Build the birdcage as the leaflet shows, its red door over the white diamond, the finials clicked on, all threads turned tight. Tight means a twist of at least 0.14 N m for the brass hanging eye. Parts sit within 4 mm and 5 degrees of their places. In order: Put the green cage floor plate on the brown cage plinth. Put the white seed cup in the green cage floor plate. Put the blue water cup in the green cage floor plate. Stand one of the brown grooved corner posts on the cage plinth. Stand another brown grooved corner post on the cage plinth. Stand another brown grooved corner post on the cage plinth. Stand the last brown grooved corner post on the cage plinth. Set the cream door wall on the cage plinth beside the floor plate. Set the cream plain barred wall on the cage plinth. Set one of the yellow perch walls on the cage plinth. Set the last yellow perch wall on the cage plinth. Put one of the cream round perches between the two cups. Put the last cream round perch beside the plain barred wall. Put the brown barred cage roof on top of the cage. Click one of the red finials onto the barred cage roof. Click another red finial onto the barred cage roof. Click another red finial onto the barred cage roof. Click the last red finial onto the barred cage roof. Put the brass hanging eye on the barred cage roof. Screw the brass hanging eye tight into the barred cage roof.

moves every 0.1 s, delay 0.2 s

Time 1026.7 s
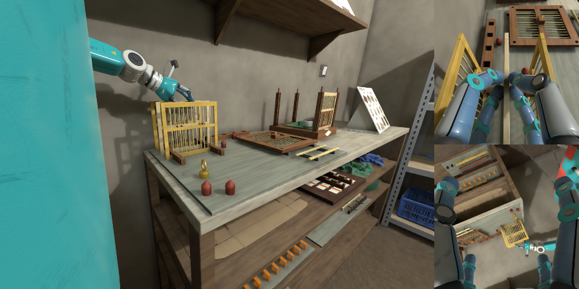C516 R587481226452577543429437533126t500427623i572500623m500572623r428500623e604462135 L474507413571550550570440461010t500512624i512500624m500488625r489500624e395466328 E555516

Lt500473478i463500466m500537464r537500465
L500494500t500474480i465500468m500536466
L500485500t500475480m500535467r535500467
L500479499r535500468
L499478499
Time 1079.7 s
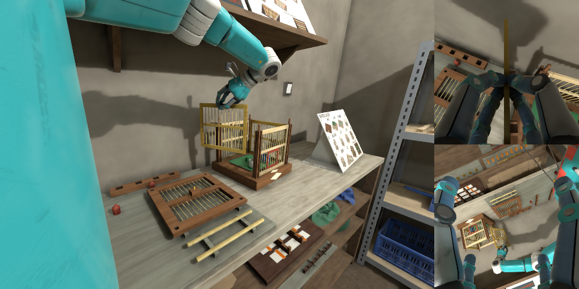C516 R588481226452576543430437533126t500427623i572500623m500572623r428500623e607483146 L503509417434562543500443582006t500510622i510500622m500490623r491500623e486460347 E555516

hold
hold
hold
hold
hold
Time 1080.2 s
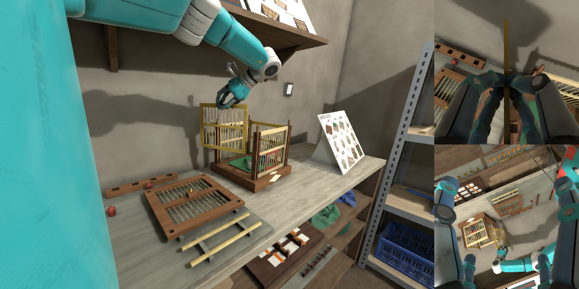C516 R588481226452576543430437533126t500427623i572500623m500572623r428500623e607483146 L503509417434562543500443582006t500510622i510500622m500490623r491500623e486460346 E555516

L498498499
hold
hold
L501488504500504500500 B500500500
L503476508500508500500i479500486m499522486
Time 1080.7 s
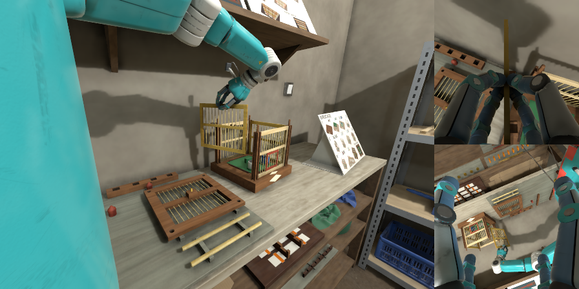C516 R588481226452576543430437533126t500427623i572500623m500572623r428500623e607483146 L503509418434562543500443582006t500510622i510500622m500490623r491500623e486460346 E555516

L506467506500511500500
L509463502500514500500
L512465492500515500500
L512469484500514500500e479474499
L511473487500510500500e487484499
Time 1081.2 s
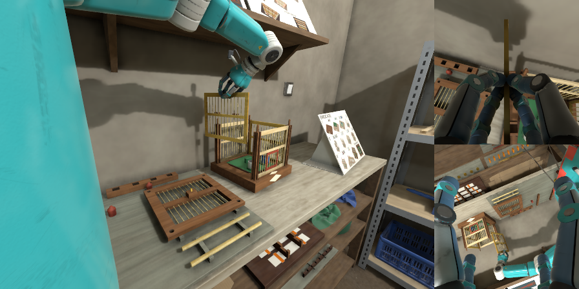C516 R588481226452576543430437533126t500427623i572500623m500572623r428500623e607483146 L507495420443562555516443581006t500510622i510500622m500490623r491500623e481448345 E555516

L508478495499506500500
L505488500
hold
L499499499
hold
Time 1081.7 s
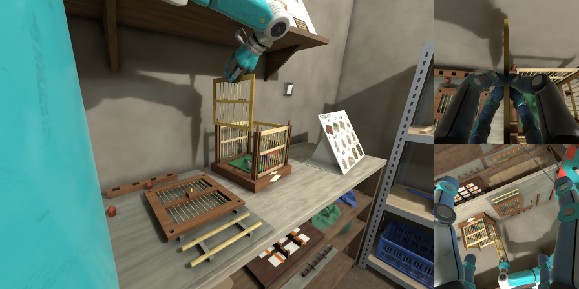C516 R588481226452576543430437533126t500427623i572500623m500572623r428500623e607483146 L513485416451562561526444578006t500510622i510500622m500490623r491500623e478444345 E555516

L499498500
L502497501501501501500
L506497502502501501500
L507498503502500501500
L507498504
